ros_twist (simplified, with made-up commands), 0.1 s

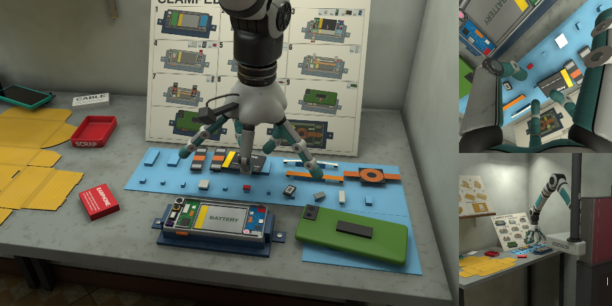R 637 -50 57, -3 4 -100, 98 18 -2, 53, tips 0 -35 137, 113 -36 129, 20 28 137, -20 28 137, -113 -37 129. Base. Camera 81 -281 485, 74 37 -57, 42 -91 -4

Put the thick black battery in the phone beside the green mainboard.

twist: {linear: {x: 0.119, y: 0.071, z: -0.021}, angular: {x: 0.03, y: -0.06, z: -0.05}}
gripper: {position: 0.066}
thumb: {thumb_x: 0.000, thumb_y: 0.000, thumb_z: 0.000}
index: {index_x: 0.000, index_y: 0.000, index_z: 0.000}
middle: {middle_x: 0.013, middle_y: 0.011, middle_z: 0.013}
ring: {ring_x: -0.013, ring_y: 0.022, ring_z: 0.013}
little: {little_x: 0.000, little_y: 0.000, little_z: 0.000}
cmd_vel: {linear: {x: 0.000, y: 0.000}, angular: {z: 0.00}}
